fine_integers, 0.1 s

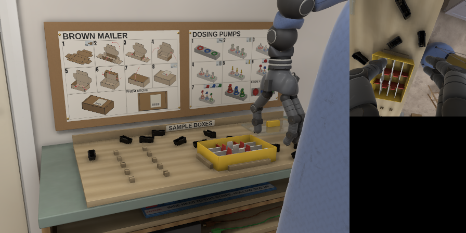R 545 -196 92, 0 1 -100, -99 -14 0, 95, tips 0 -64 177, 15 54 178, -15 54 178. Base. Camera -125 426 364, 88 -41 -25, -42 -91 -1
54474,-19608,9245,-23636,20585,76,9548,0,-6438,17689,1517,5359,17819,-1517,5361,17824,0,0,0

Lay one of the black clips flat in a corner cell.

53207,-22196,9110,-24347,19825,19,7651,0,-5531,17689,1517,4160,17119,-1517,4163,17124,-10,16,-1
